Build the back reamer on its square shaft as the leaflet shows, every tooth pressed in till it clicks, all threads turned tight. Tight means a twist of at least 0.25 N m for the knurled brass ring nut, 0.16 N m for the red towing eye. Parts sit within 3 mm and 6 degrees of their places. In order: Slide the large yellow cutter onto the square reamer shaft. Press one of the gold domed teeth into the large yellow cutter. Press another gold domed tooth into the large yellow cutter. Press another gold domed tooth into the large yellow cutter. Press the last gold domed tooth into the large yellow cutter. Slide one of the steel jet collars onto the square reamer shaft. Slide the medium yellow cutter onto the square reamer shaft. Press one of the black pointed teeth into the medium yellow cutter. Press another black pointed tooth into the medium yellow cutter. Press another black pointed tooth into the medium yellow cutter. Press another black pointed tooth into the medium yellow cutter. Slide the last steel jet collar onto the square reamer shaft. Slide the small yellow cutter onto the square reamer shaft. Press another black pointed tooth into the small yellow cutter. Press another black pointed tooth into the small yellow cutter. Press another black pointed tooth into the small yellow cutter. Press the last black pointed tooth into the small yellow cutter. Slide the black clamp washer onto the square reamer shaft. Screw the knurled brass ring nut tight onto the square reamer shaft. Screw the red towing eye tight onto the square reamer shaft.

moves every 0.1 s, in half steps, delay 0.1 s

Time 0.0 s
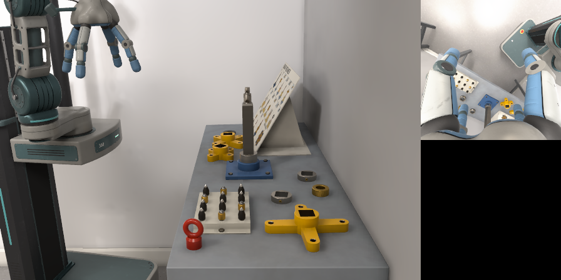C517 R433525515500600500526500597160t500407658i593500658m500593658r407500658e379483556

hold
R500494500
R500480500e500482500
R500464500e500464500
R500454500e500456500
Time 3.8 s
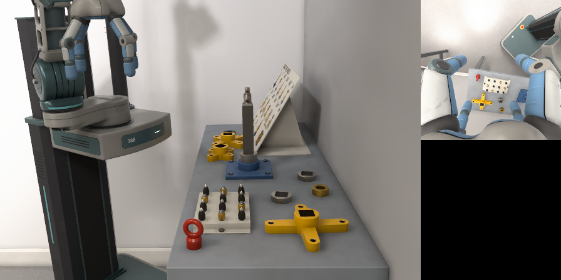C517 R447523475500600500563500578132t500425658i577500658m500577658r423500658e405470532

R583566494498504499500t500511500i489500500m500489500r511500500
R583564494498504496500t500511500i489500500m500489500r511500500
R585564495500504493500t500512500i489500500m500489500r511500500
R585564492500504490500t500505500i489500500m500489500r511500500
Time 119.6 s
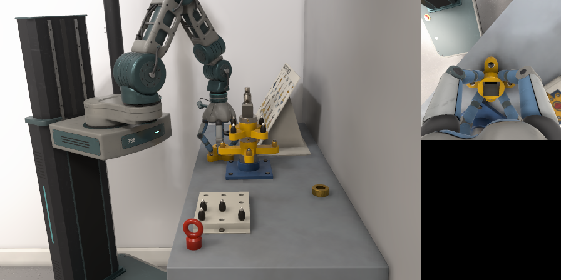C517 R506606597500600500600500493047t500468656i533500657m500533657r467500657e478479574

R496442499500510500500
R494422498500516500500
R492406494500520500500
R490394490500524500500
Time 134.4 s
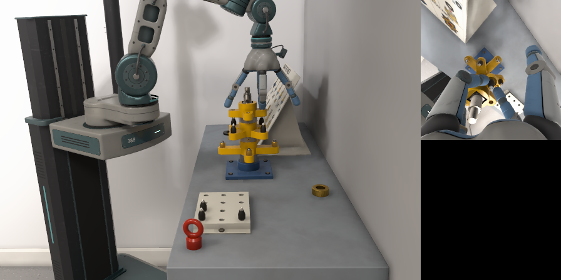C517 R537562562500600500493500400019t500481656i601500654m500520657r398500654e470472552

R499466494i514500490m500502501r483500488
R499452474i513500490r488500491
R495454452i510500492r493500494
R484484427500496500500t500499500i507500494r495500496
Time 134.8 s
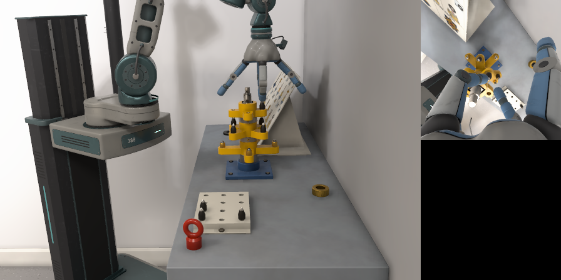C517 R537554558500600500493500400024t500479657i618500643m500522657r380500642e468471551

R472516408499492502500
R465536405499490502500i502500498
R461544410500488500500
R458548415500488500500
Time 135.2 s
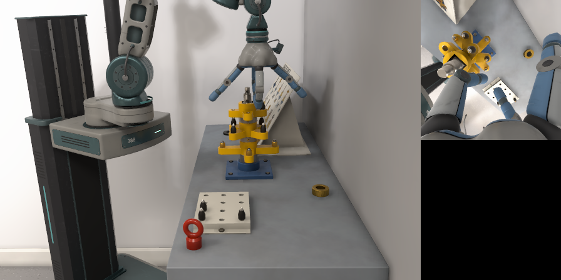C517 R531558539500600500499500400025t500478657i623500638m500522658r377500639e463471545

R454550417500488500500
R451552420500488500500
R450554422498488499500
R451556425498488499500
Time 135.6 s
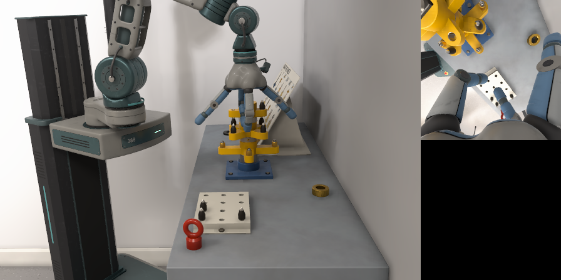C517 R521569522500600501509501400025t500478657i624500638m500522658r376500639e459472538

R447556427500488500500
R445556429500490500500
R444556430498490499500
R443558432498490499500e490516456
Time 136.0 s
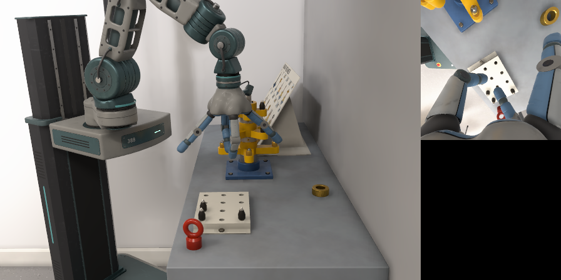C517 R509581506500600501517501402025t500478657i624500638m500522658r376500639e456473530

R442558433500490500500e490520453
R442558436500492500500
R448556443
R460552459497498500500
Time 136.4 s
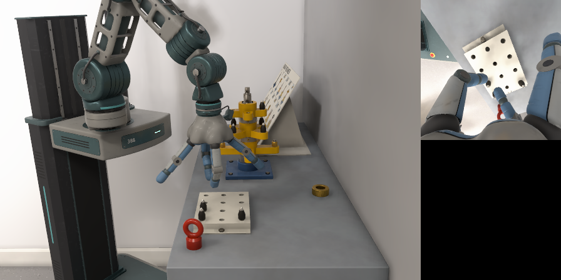C517 R497594492500600501524501403025t500478657i624500638m500522658r376500639e455477520

R476546475
R490538490
R497532498500500500500t500505500m500495500
R500518500
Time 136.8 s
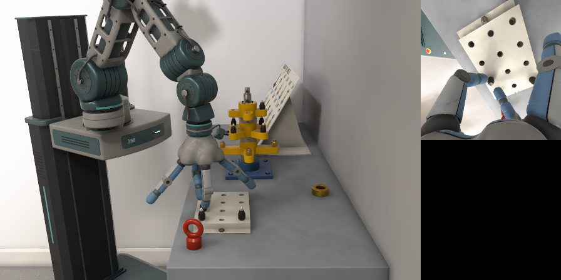C517 R492604487500600500525500403025t500478657i624500638m500522658r376500639e457481514

R502508501m500495500
Rt500505500m500495500
R500500500t500505500m500495500
Rt500505500m500495500
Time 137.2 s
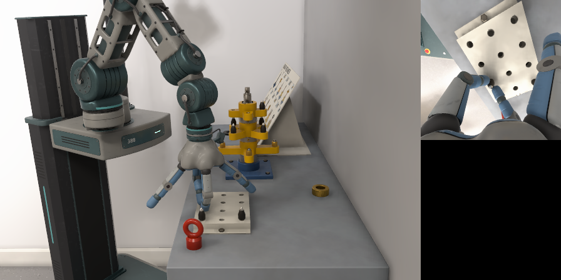C517 R492606487500600500525500403013t500484658i624500638m500516658r376500639e458482513

Rt500504498i500500501m500492496
Rt500510493i497500503m500481488r503500503
Rt500517488i493500506m500471480r506500505
R500496500t500518489r507500506
